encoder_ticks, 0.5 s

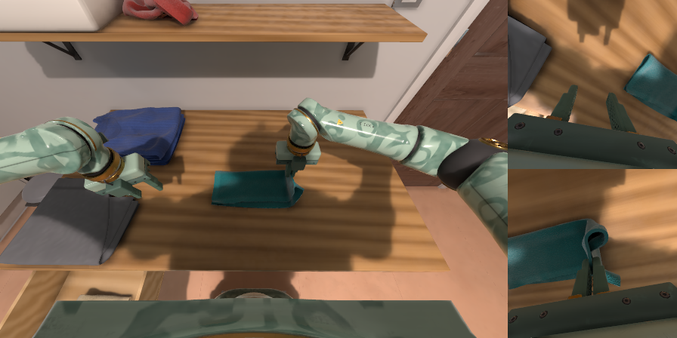R joints 76 30 -82 99 -143 106 33, 476 -114 854, 1 2 -100, 1 -100 -2, 5. L joints 78 74 -83 132 99 -88 -77, 389 278 905, 16 -12 -98, 29 -94 16, 48. Torso joints 302. Base. Head 0 54. Camera 153 0 1327, 58 0 -81, 0 -100 0
2915,2392,1113,3172,418,3257,2425,5,2935,2886,1105,3552,3169,1049,1173,48,302,0,0,2048,2048,2667

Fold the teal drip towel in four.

2983,2250,1089,3099,419,3332,2459,0,2939,2901,1109,3522,3206,1027,1080,48,302,0,0,2048,2048,2667
